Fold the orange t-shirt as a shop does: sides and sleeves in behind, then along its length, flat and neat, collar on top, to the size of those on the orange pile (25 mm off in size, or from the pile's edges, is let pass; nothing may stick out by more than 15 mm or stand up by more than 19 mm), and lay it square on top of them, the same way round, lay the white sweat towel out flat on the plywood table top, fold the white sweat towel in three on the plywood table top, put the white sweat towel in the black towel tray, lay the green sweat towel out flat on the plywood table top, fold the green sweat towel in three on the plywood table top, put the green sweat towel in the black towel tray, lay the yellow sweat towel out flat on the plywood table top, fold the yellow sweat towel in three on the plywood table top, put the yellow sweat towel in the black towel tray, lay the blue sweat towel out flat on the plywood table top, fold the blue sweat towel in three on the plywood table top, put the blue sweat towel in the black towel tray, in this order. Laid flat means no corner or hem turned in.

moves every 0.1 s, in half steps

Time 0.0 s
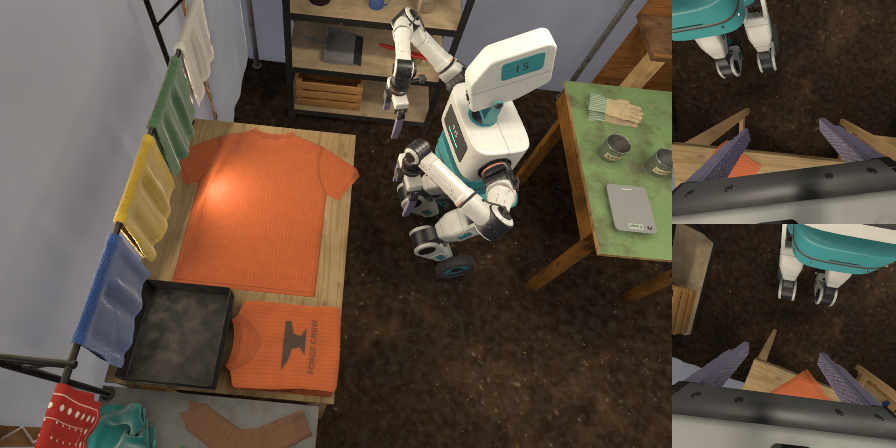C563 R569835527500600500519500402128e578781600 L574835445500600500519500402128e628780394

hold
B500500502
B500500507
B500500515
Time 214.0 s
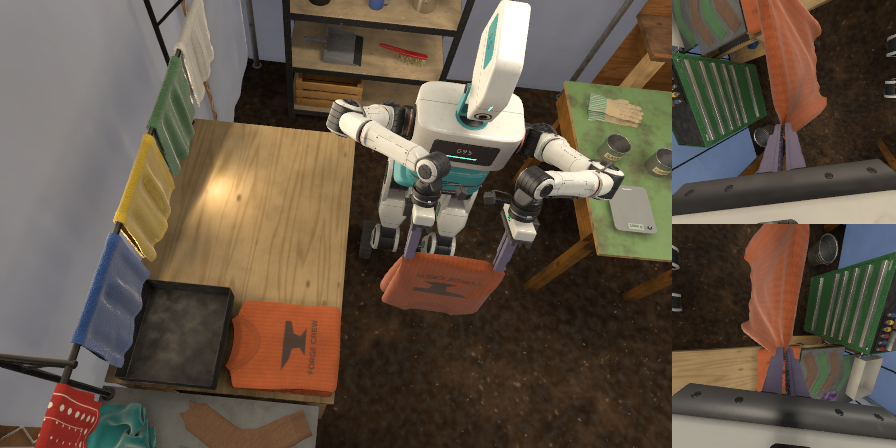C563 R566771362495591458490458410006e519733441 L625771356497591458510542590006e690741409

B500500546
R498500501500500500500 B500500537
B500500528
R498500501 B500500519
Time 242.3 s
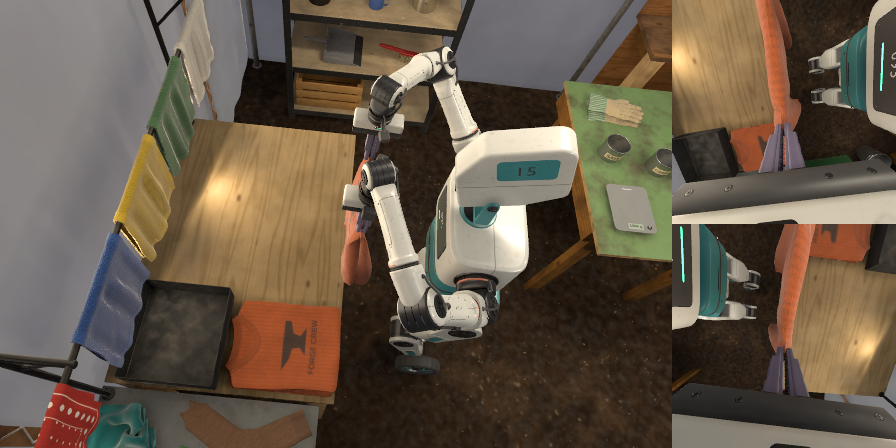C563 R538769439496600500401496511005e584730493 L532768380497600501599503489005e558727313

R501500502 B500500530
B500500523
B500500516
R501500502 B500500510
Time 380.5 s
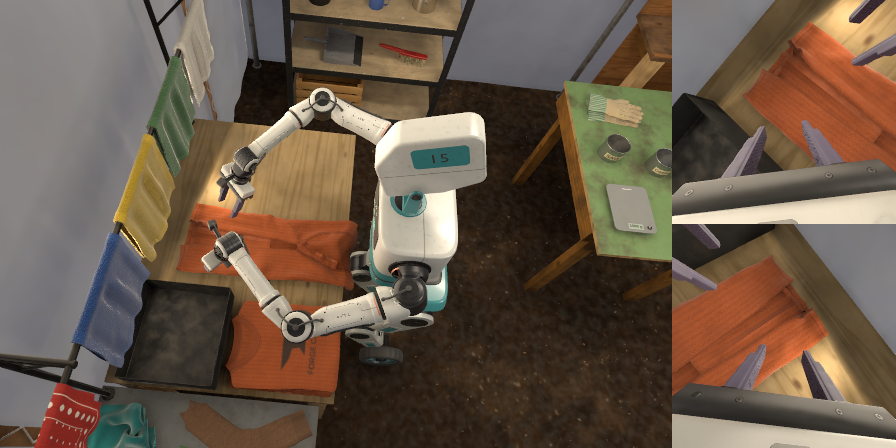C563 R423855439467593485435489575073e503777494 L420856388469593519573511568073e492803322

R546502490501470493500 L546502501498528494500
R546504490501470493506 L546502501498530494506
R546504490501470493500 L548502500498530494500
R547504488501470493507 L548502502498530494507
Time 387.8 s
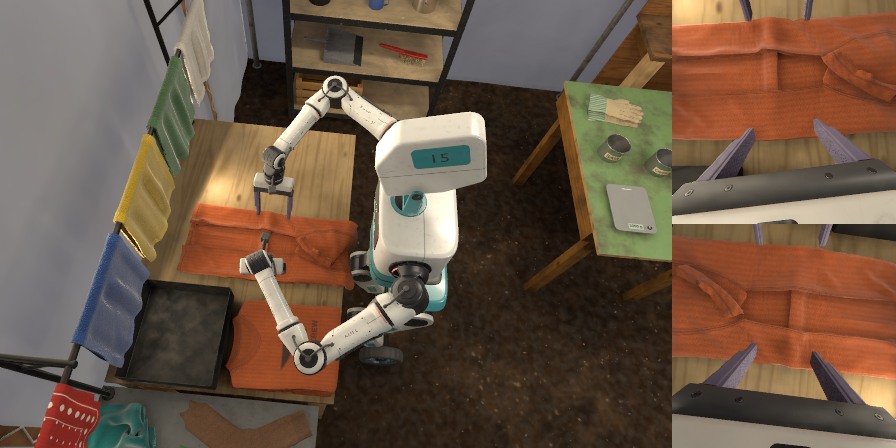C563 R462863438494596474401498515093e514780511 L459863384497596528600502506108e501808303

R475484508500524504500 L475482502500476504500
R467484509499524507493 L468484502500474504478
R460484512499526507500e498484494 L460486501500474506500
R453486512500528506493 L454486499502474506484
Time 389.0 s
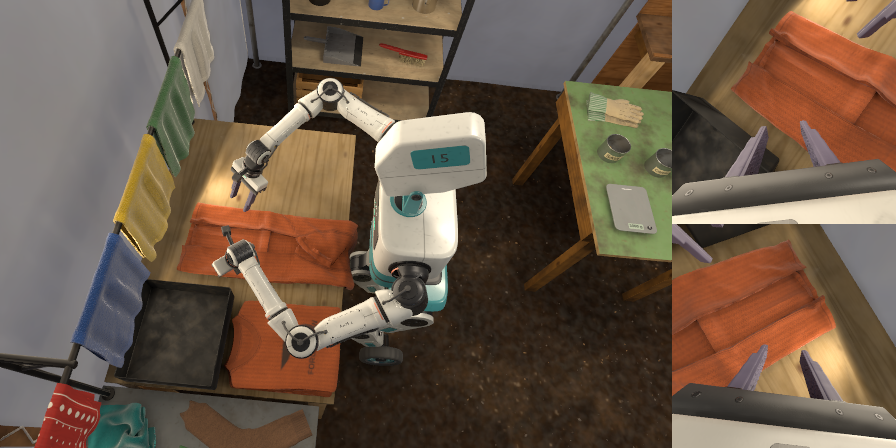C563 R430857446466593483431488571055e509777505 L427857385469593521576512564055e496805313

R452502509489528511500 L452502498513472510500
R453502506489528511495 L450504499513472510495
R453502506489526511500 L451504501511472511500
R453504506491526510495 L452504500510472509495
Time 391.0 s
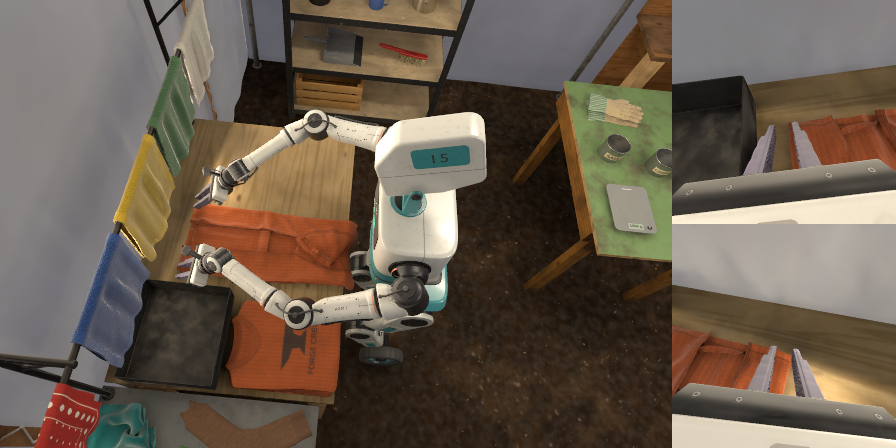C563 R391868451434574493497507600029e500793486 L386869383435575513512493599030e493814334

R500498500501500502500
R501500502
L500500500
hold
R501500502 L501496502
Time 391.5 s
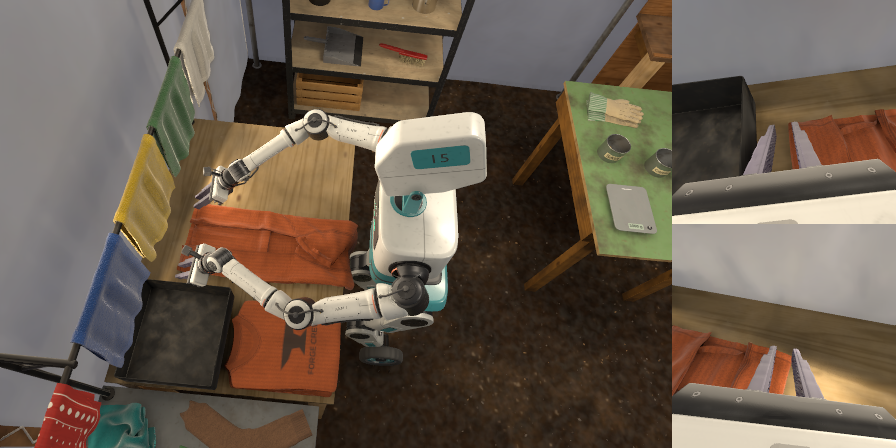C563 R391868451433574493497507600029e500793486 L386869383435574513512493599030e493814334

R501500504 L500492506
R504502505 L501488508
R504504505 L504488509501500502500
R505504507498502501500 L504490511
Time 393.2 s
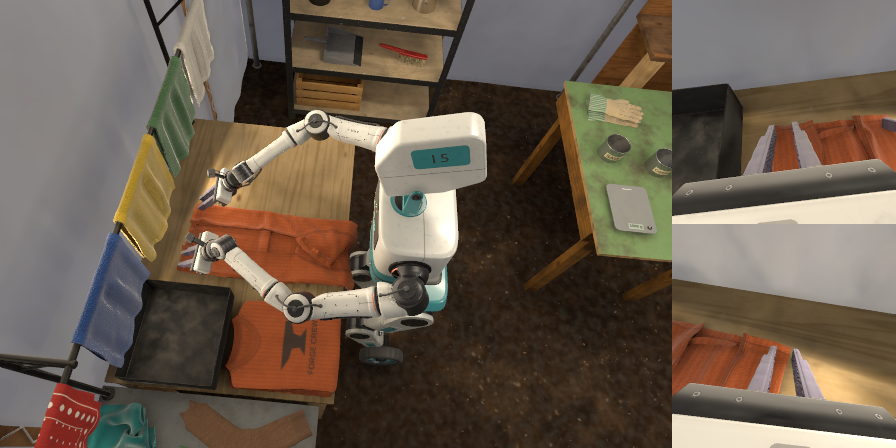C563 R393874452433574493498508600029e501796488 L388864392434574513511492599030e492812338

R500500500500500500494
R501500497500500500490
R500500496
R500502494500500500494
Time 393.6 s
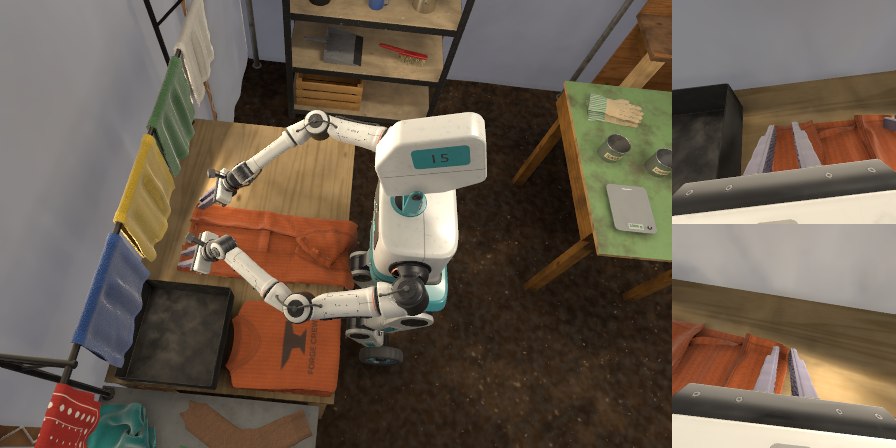C563 R393874452433574493498508600013e501796488 L388864392434574513511492599030e493812338

R500502494
R499500496500500500497
R500500496
R500500496500500500497
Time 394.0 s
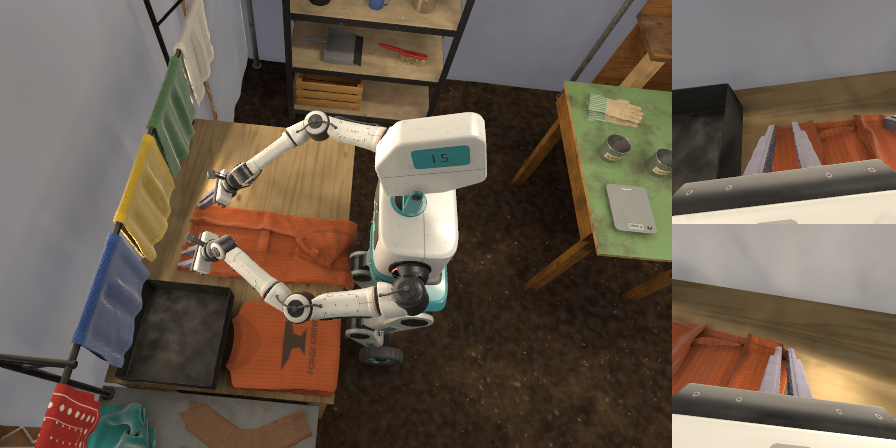C563 R393874451433574493498508600004e500796488 L388864392434574513511492599030e493812338

R500500494
R498500494500500500495
R499502496
R500502496
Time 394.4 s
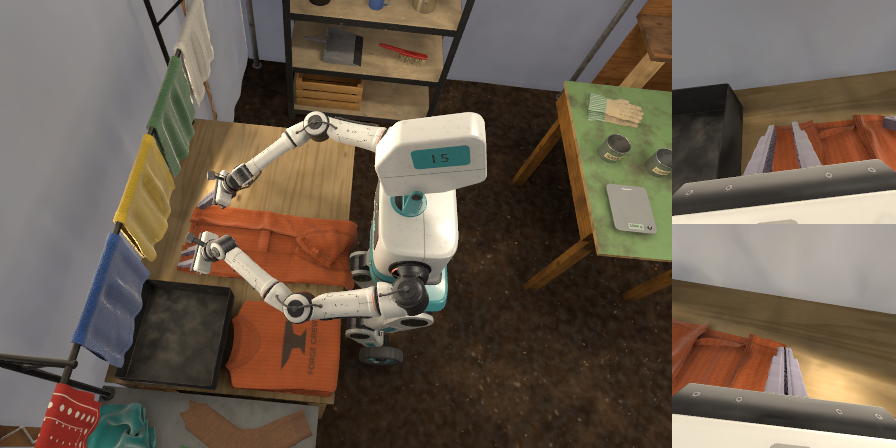C563 R393874450433574493498508600002e500796487 L388864392434574513511492599030e493812338

hold
hold
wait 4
R499498503500498500500
R500496506498496501500
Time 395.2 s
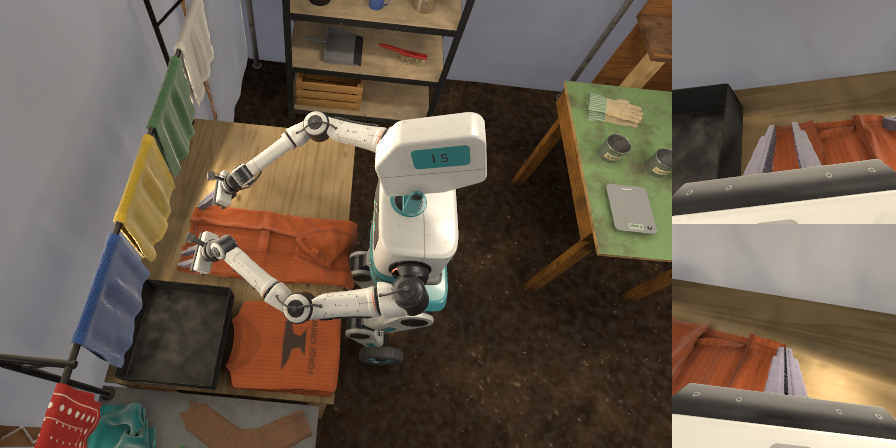C563 R393874450433574493498508600002e500796487 L388864392434574513511492599030e493812338

R499494509498494501500
R500492511496494500500
R500494511496492500500
R500496511496492501500
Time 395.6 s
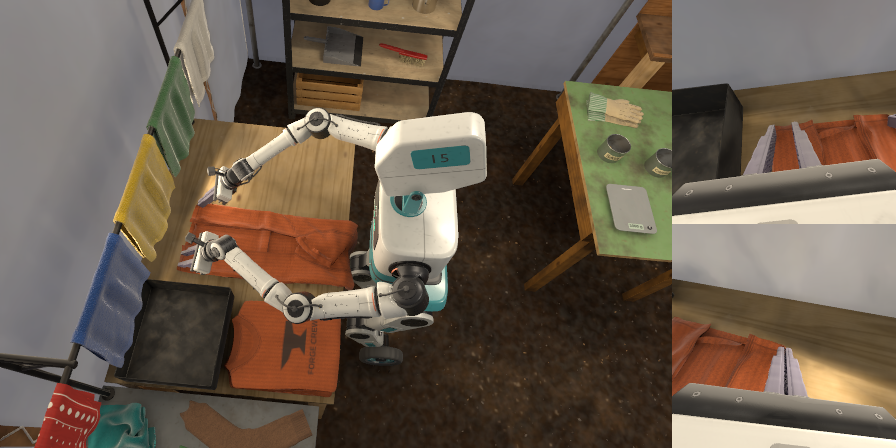C563 R393872452433574488493510599002e501796490 L388864392434574513511492599030e493812338

R500500515498494501500
R502498514498494501500
R502500516
R502500516498496501500
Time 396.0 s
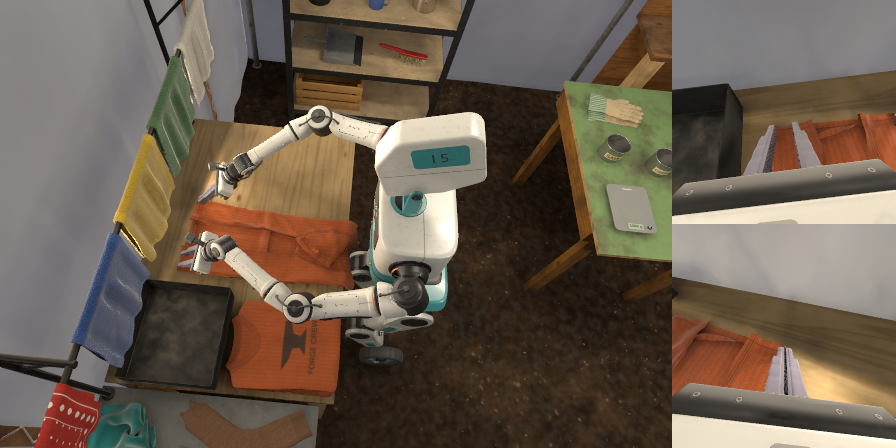C563 R393872455433573484489511599002e503796493 L388864392434574513511492599030e493812338

R502502514
R500502517498496501500
R502500516
R502498516498496501500
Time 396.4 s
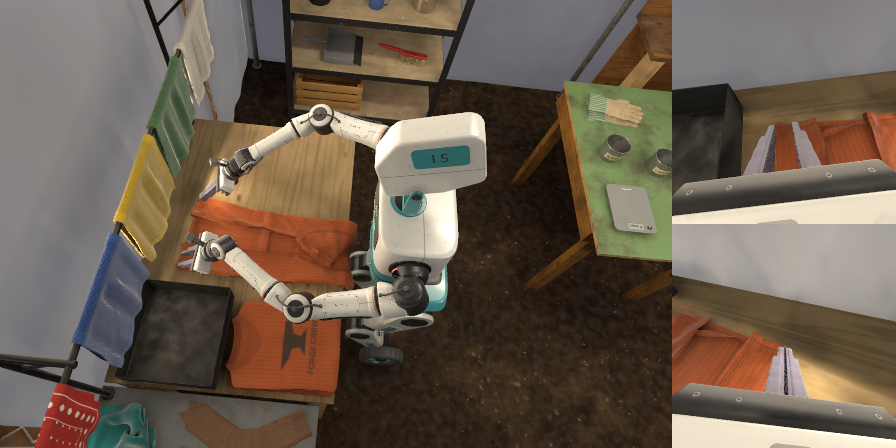C563 R394872459434572482486513598002e504797496 L388864392434574513511492599030e493812338

R502500514
R502502514500498500500
R502500510500498500500
R502500510
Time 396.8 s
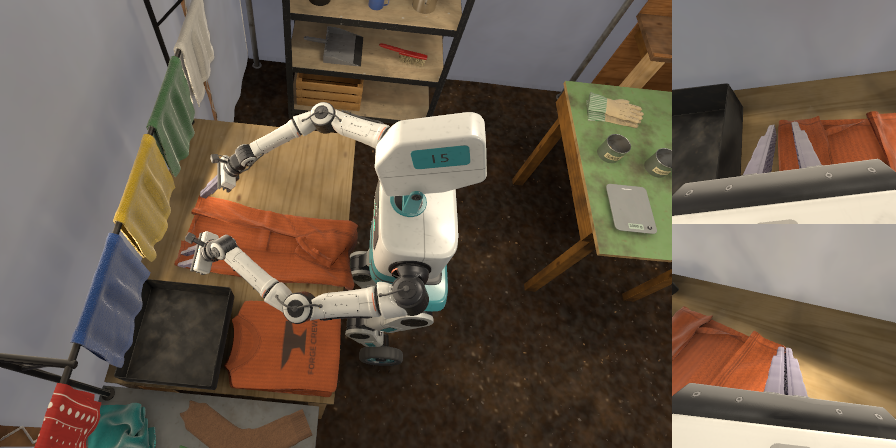C563 R394872461434572480484513598002e506798498 L388864392434574513511492599030e493812338

hold
hold
hold
hold
R499500503 L499504503498502501500
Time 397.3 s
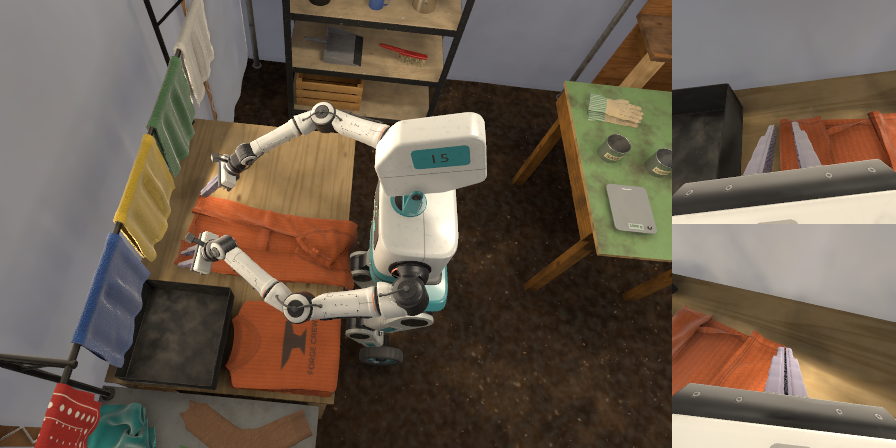C563 R394872462434572480484513598002e506798498 L388864392434574513511492599030e493812338

R500500504 L498506505499502503500
R500500506498498501500 L496506506
R500500506 L494508507499500503500
R501500508 L494508507497502503500
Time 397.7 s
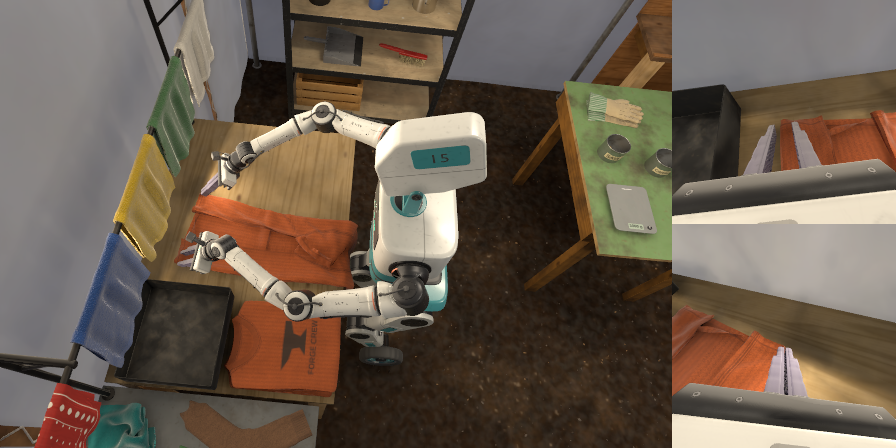C563 R394872463434572479483514598002e506799499 L387865394433573513512493599030e493812339

R500500506 L494510507496502501503
R500500506 L493508505496502501500
R500500506 L493506505
R500500506 L495506504499500503500
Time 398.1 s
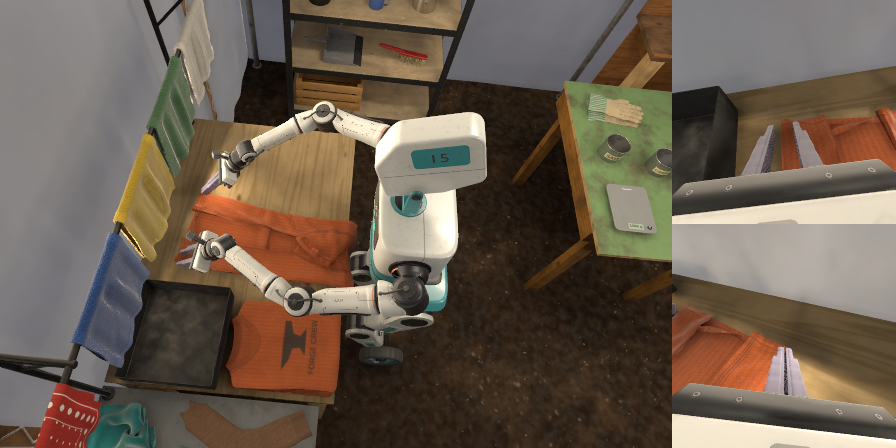C563 R394872465434572479483514598002e507799500 L386867395432572513514496599033e493812342

R500500504 L497506503499500503500
hold
hold
hold
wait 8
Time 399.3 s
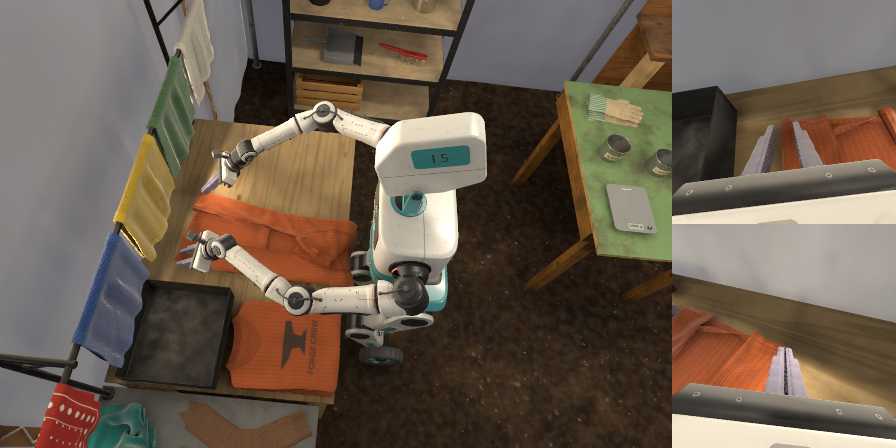C563 R394872465434572479483514598002e507799500 L385868395431572512514496599033e493813343

L498504501
L497508503
L497510503
L499512503
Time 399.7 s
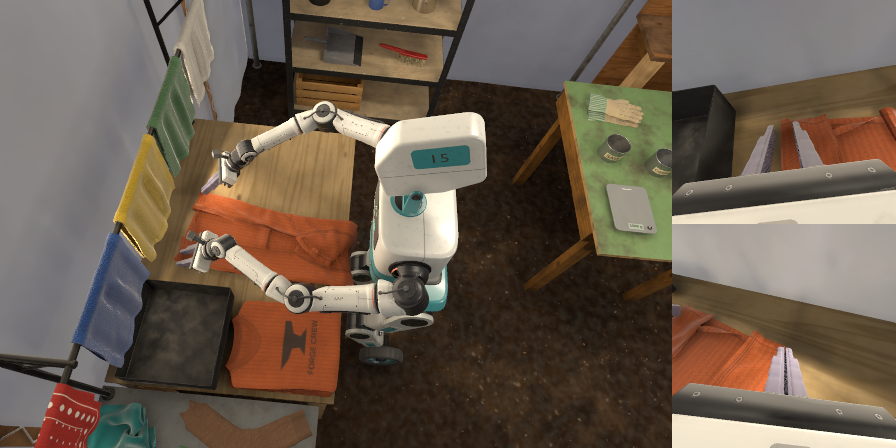C563 R394872465434572479483514598002e507799500 L385869395431572512514496599033e493813345

L498514501
L497514503
L496514501
L497512503
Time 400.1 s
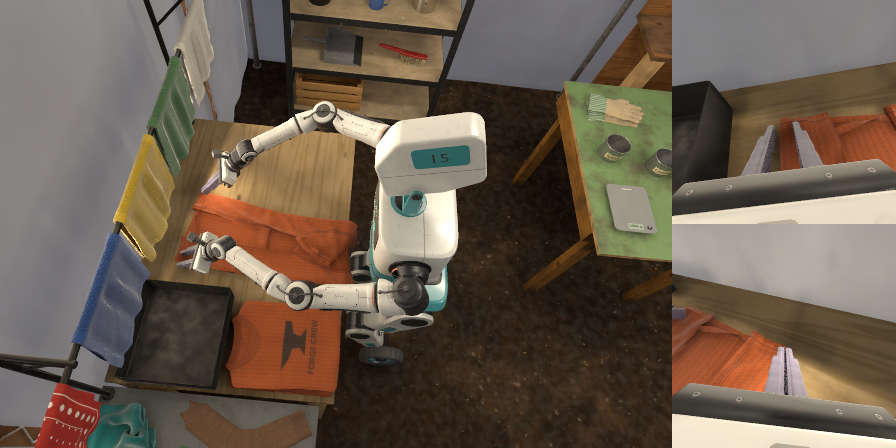C563 R394872465434572479483514598002e507799500 L384873396431572512514496599033e493813347

L496510501
L498508501
L498506501
hold
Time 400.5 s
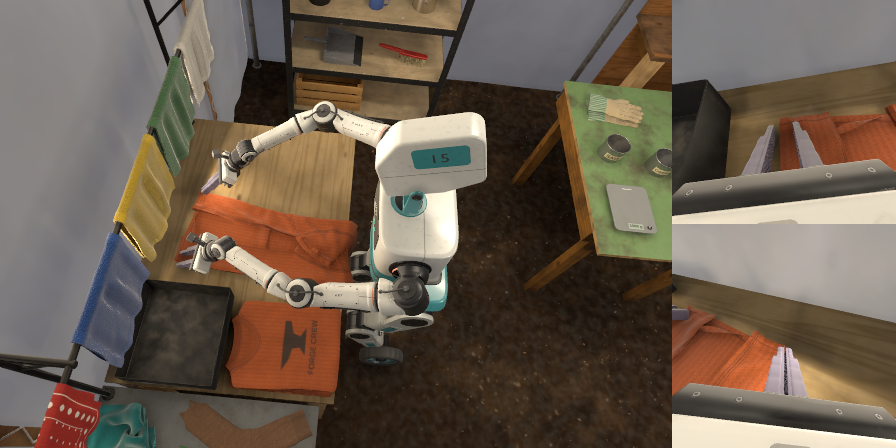C563 R394872465434572479483514598002e507799500 L384873396431571513514496599033e493813349

hold
L501506502500500500495
L501506504500500500489
L500504504
L500506506499500498487
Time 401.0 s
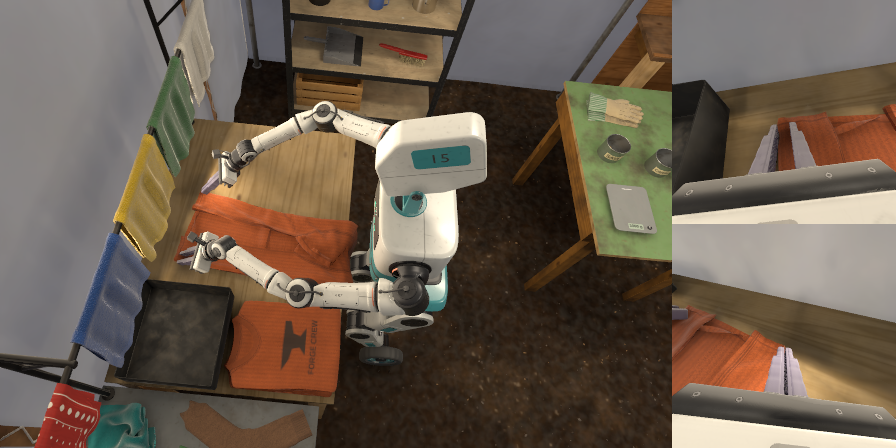C563 R394872465434572479483514598002e507799500 L384873397431571513514496599022e494813349

L501506504
L501506504498500501494
L502506506
L502506506499500498497
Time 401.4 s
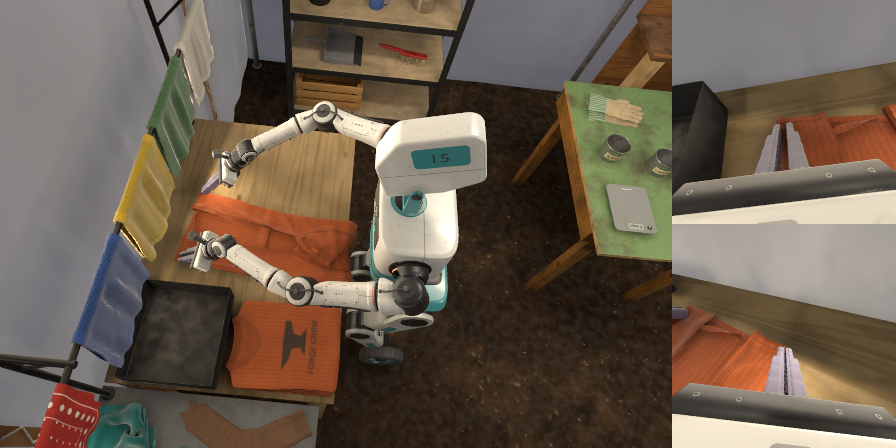C563 R394872465434572479483514598002e507799500 L384873398430571512514496599011e494813350

L500506506
L500506506499500498495
L502506506
L502506506
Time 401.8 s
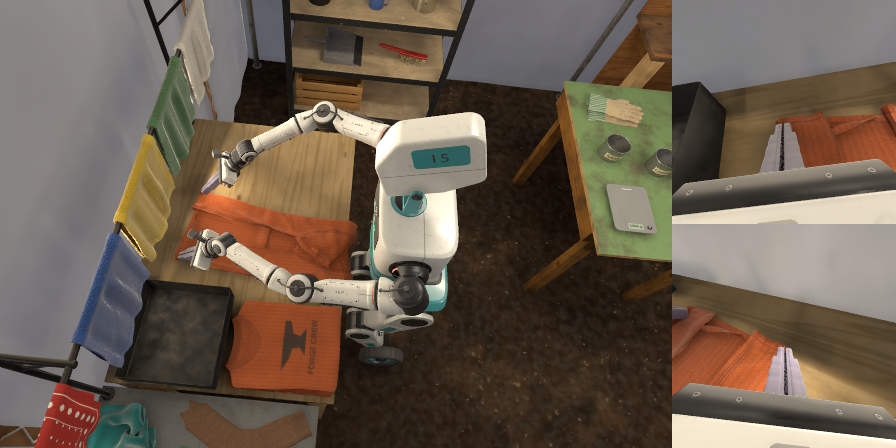C563 R394872465434572479483514598002e507799500 L384873399431571512514496599003e494813352

hold
hold
hold
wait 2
R499492498500502500500e496484500 L504494500504500499500
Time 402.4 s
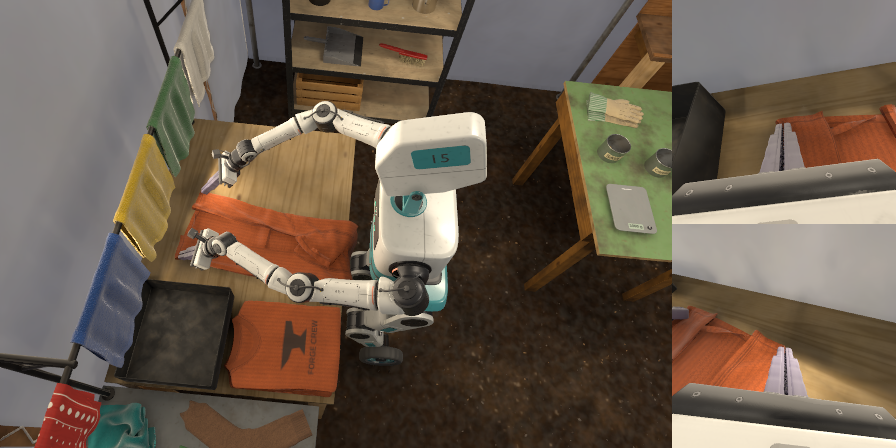C563 R394872465434572479483514598002e507799500 L384873399431571512514496599003e494812353

R500482496502506499500 L506482500
R501472493502508499500 L507472495506502498500
R503470492502508499500 L509466494505502496500
R505470491502508499500 L511466496505502496500
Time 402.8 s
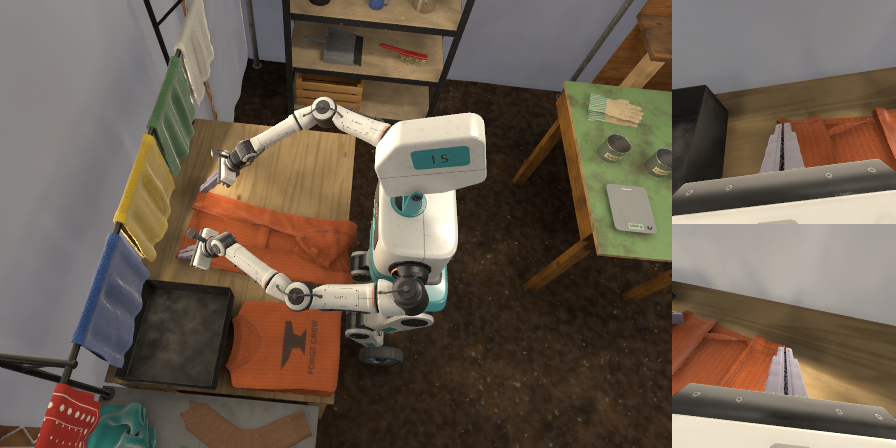C563 R395867464433572483488513599002e506793500 L385868399432572515514493599003e493813346

R505468491502508499500 L512464497507502497500
R505466491500508500500 L512462493506502500500
R507464491 L514460492504502500500
R511460489499500503500 L518458491
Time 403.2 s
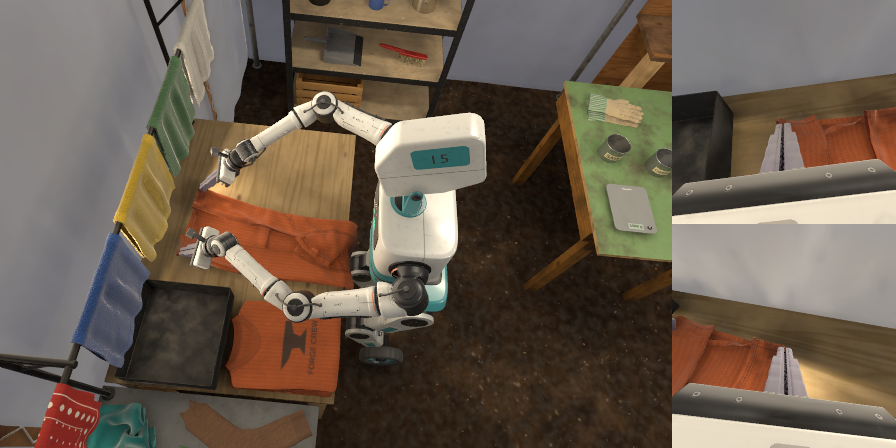C563 R396860462432572487494512599002e506787501 L388860398433572519516488598003e492812338

R514456488 L520456490503502501500
R518454486499498503500 L522454489
R520452485499498503500 L525454488501502502500
R522454485496498501500 L528452489501502504500
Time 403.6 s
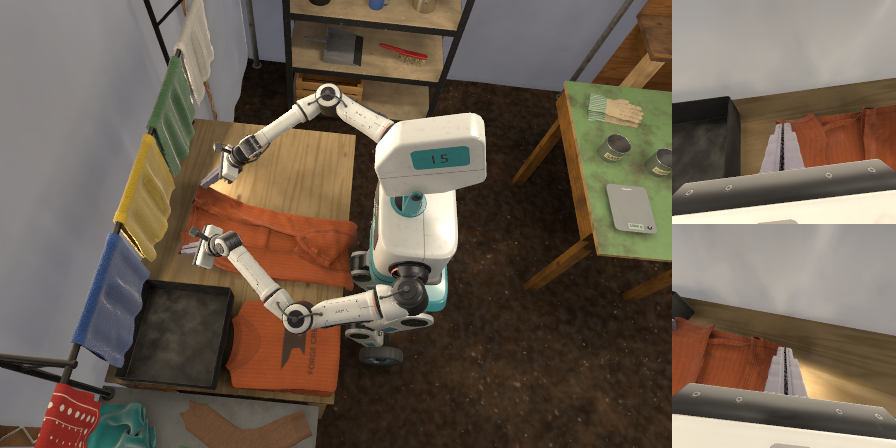C563 R400850459431571486492512599002e509782505 L393850395432571521517487598003e493810329

R524452484496498501500 L529454486503502503500
R527456482499498503500 L529456486503502501500
R529458486499498503500 L532460487503502501500
R529462486497498503500e518478519 L534464488501502502500
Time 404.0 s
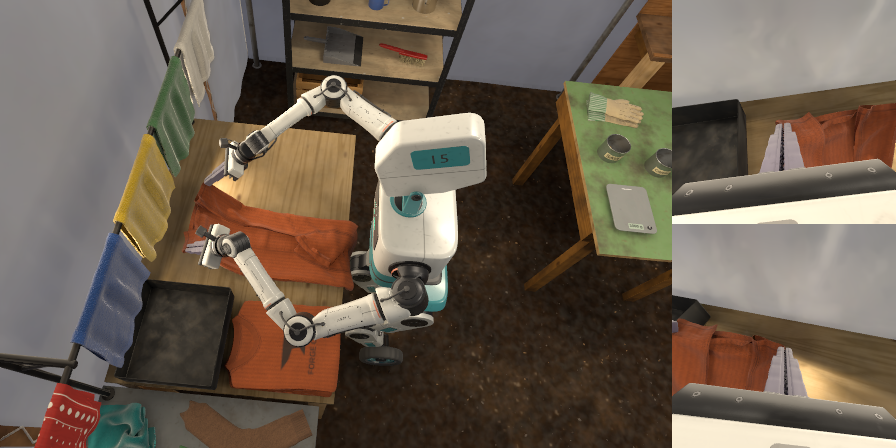C563 R405840456429569484491514599002e513778510 L400840392431569523519486597003e494809321

R530466488497498503500e518478517 L534468488501504502500
R532470487497496503500 L535470490503504503500
R534474488496496501500 L537474491505504502500
R536476488497496503500 L539476491503504503500
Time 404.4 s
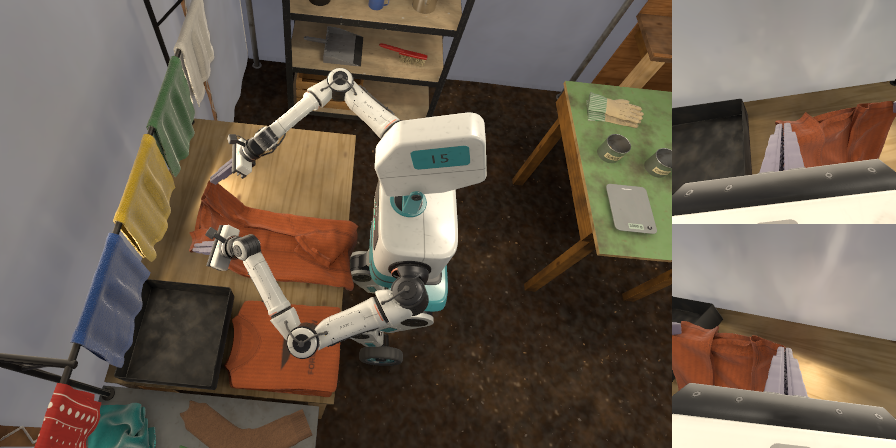C563 R412833453428567481488516598002e517774514 L408834390430567526521484596003e496809313

R536476488497494503500 L541476490503504503500
R537478489497496503500 L540478492503504503500
R537482491497496503500 L540482492503504503500
R537484491496496501500 L540484492503504501500
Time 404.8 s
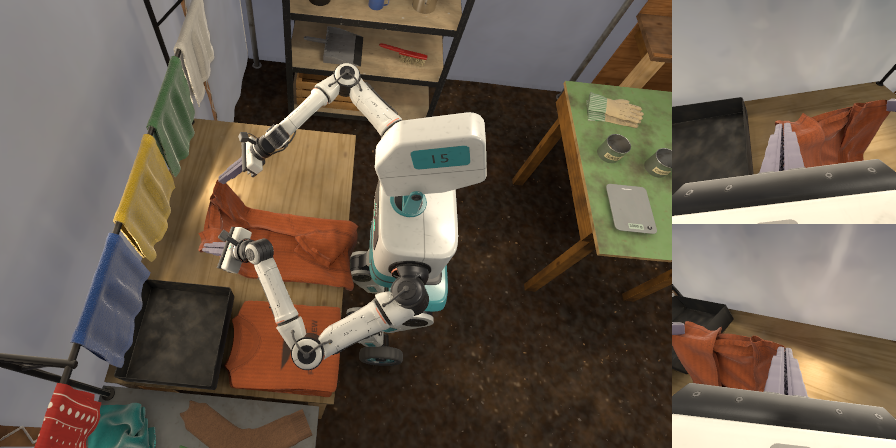C563 R420828451427564477485517597002e523774519 L417829388429564530524482595003e500809306

R535486490496496501500 L538486493503504501500
R533488491497496503500 L535488495503504503500
R532490494497498503500 L533490495
R530492494496498501500e521496515 L532492494503502501500
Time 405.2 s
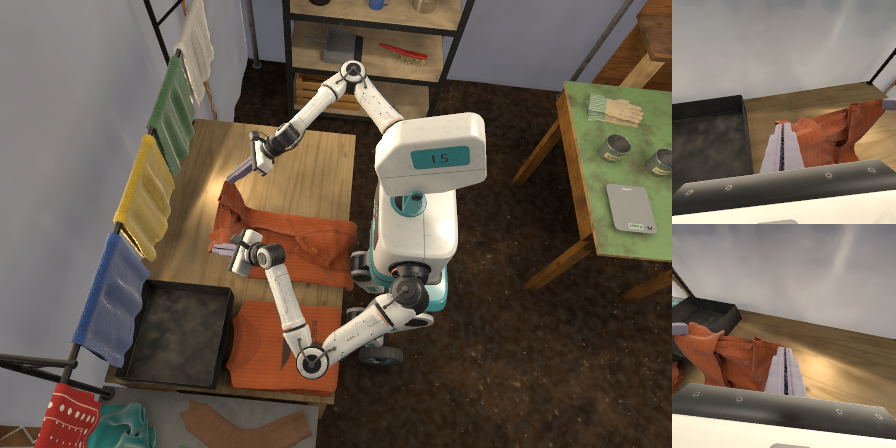C563 R428825449426562474482519597002e527774523 L425826387429562533527481594003e503810301

R526492494498498501500 L528494495503502501500
R516496496 L516496498
hold
hold
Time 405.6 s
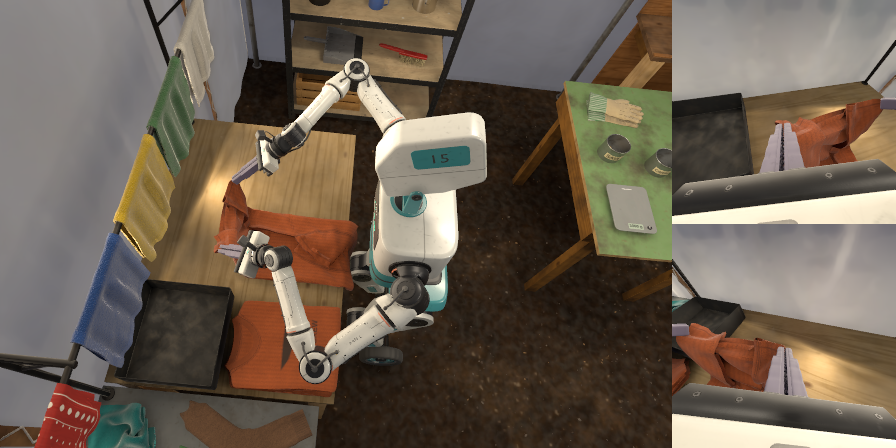C563 R432824449426562473481520596002e530774524 L429825386429561534528480594003e505810298

L498500501500502500500
hold
hold
hold
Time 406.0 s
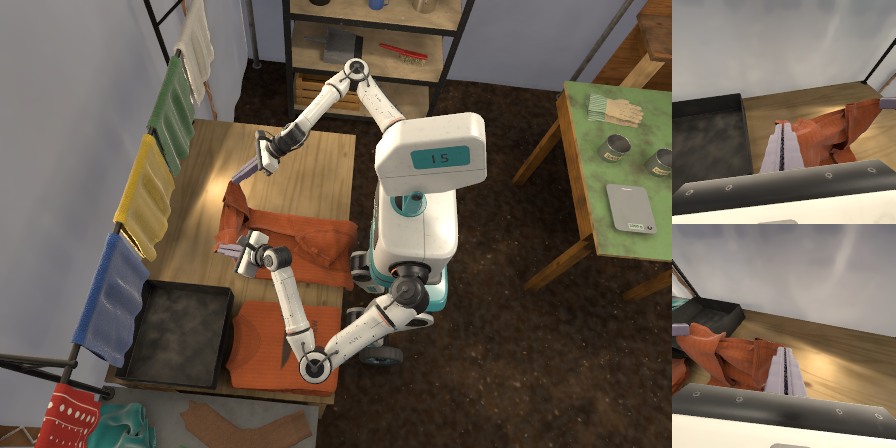C563 R431824449426562473481520596002e530774524 L428825386429561535528480594003e505810298

B496500500
B486500500
B473500501
B461500501
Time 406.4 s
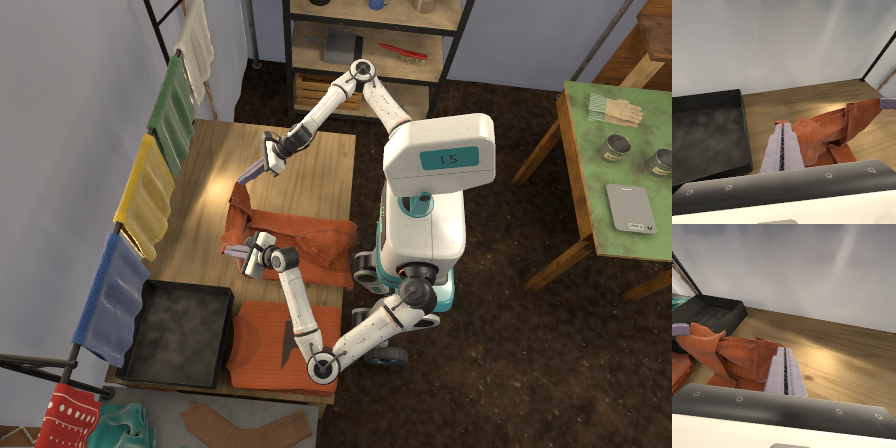C563 R439825448426562473481520596002e535774524 L436825386429562534528480594003e510810298

B451500501
B443500501
B439500501
B437500501
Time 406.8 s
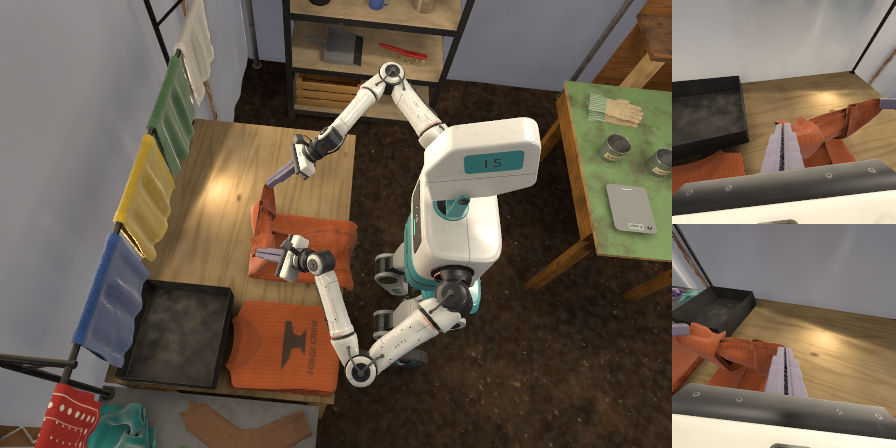C563 R464824446426562473481520596002e558774522 L461825384429561534528480594003e534810296

B438500501
B443500501
B450500501
B459500501
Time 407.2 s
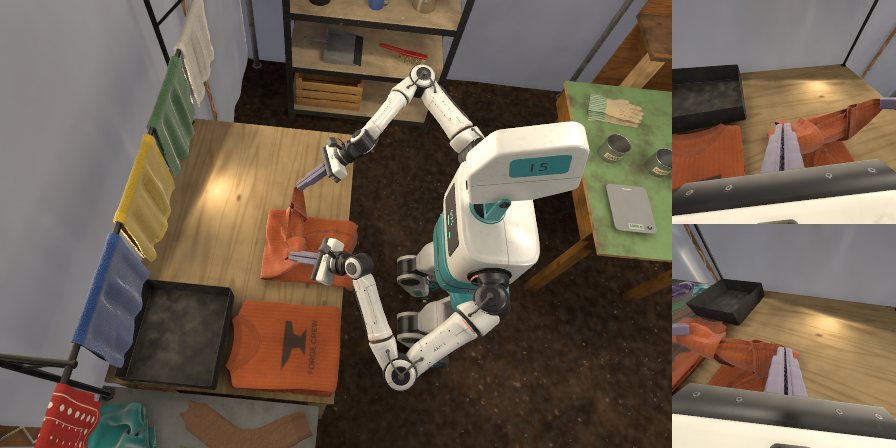C563 R488824445426562473481520596002e583774521 L486825382429561534528480594003e560810295

B470500501
B483500500
hold
hold
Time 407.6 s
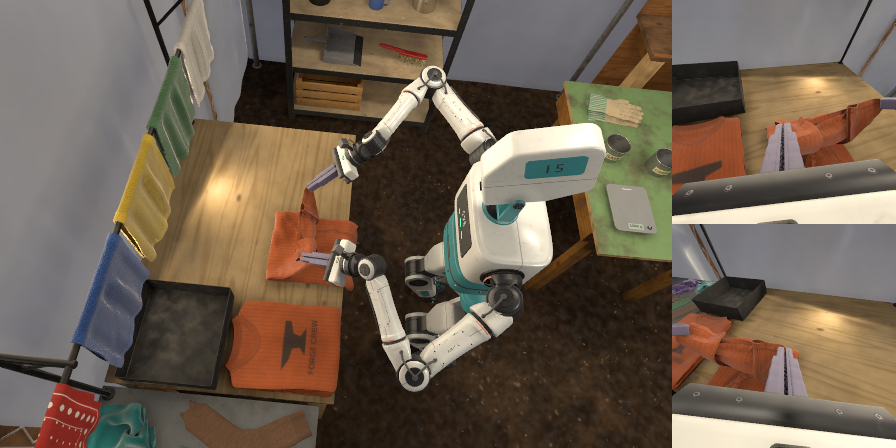C563 R494824444426562472481520596002e592774520 L492825382429561534528480594003e569810294

hold
hold
hold
hold
hold
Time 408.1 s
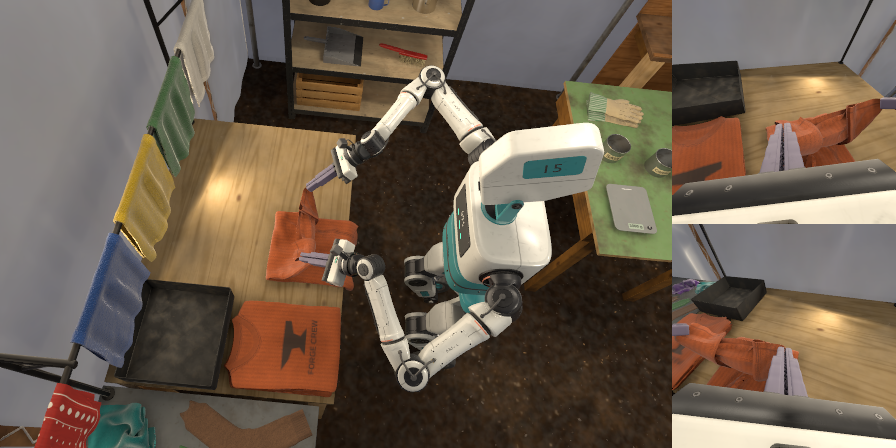C563 R494824444426562472481520596002e591774520 L492825382429561534528480594003e568810294

hold
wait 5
R509500501499498503500 L510500498501502502500
R519500499498498505500 L518500497501504504500
R525500498498496505500 L525500497502504506500
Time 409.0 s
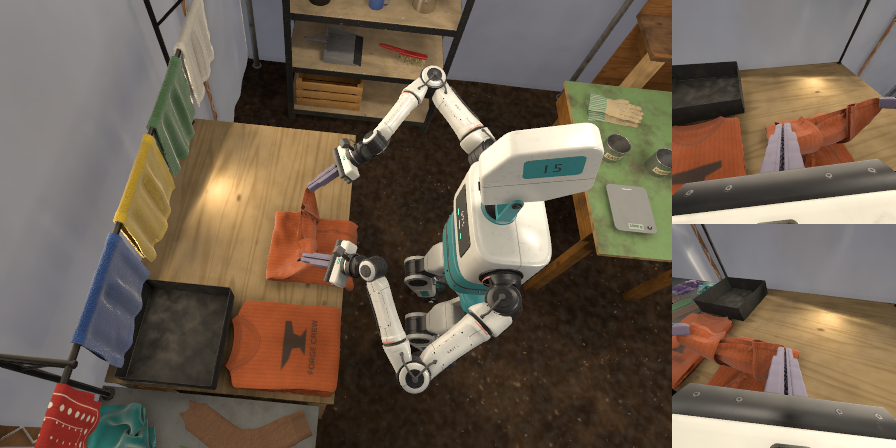C563 R496825444425560471480520596002e593775522 L493825381428560535529480594003e570810293

R527500498498496505500 L526500496505504507500
R529502497497496508500 L528500495505504507500
R531500496497496508500 L530500494503504507500
R533500497497494508500 L531500496503506507500
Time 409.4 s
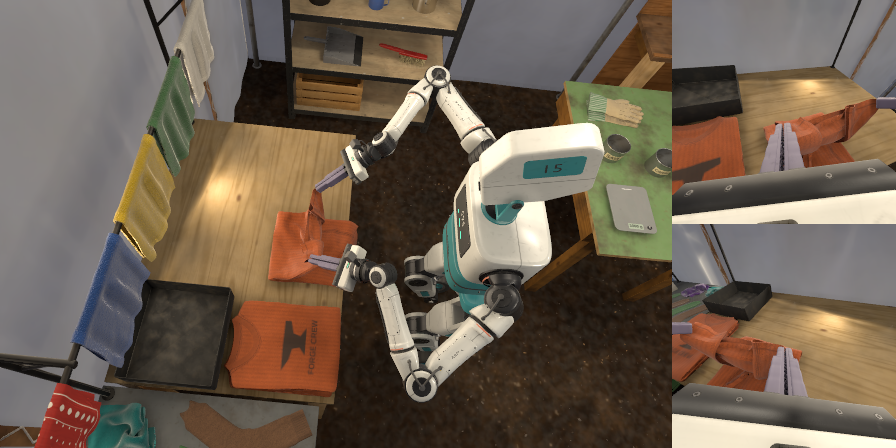C563 R502825444423556468476521595002e599778525 L500825380426555539533479592003e575812288

R533502497497494508500 L531500496503506507500
R532504498495494509500 L531502496505506507500
R532504498496494510500 L531502496506506509500
R532506498497496508500 L531504496503506507500
